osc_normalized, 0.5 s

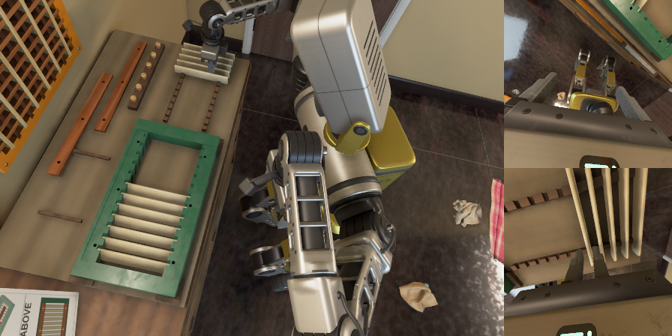R 267 -462 97, -2 -5 -100, -38 -92 6, 18. L 217 103 285, 0 0 -100, 0 -100 0, 110. Base. Camera 403 340 950, -20 -42 -89, -97 20 12

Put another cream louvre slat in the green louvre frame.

[-0.006, -0.011, -0.236, -0.013, 0.007, -0.001, 0.68, 0.000, 0.000, 0.000, 0.000, 0.000, 0.000, -1.00, 0.000, 0.000, 0.000]
